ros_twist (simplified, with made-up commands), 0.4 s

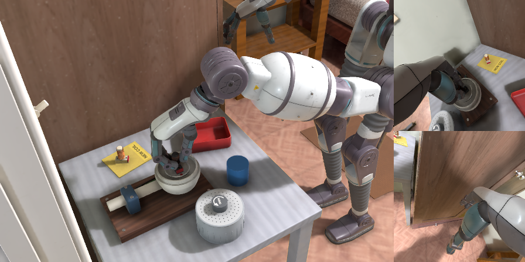R 360 -193 884, 0 -1 -100, 89 -47 0, 119, tips 21 -14 152, 30 130 154, 6 130 155. L 776 282 922, 0 0 -100, -100 8 0, 9, tips 22 -42 153, 30 -74 154, 6 -68 154. Base. Camera 951 1017 1659, -23 -72 -66, -94 35 -6

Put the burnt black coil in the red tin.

right_twist: {linear: {x: 0.000, y: 0.000, z: 0.000}, angular: {x: 0.00, y: 0.00, z: 0.00}}
right_gripper: {position: 0.119}
right_thumb: {thumb_x: 0.000, thumb_y: 0.000, thumb_z: 0.000}
right_index: {index_x: 0.000, index_y: 0.000, index_z: 0.000}
right_middle: {middle_x: 0.000, middle_y: 0.000, middle_z: 0.000}
left_twist: {linear: {x: 0.002, y: -0.001, z: 0.057}, angular: {x: 0.00, y: 0.00, z: 0.00}}
left_gripper: {position: 0.000}
left_thumb: {thumb_x: 0.002, thumb_y: -0.018, thumb_z: -0.007}
left_index: {index_x: -0.002, index_y: 0.009, index_z: -0.004}
left_middle: {middle_x: -0.001, middle_y: 0.007, middle_z: -0.003}
cmd_vel: {linear: {x: 0.000, y: 0.000}, angular: {z: 0.000}}
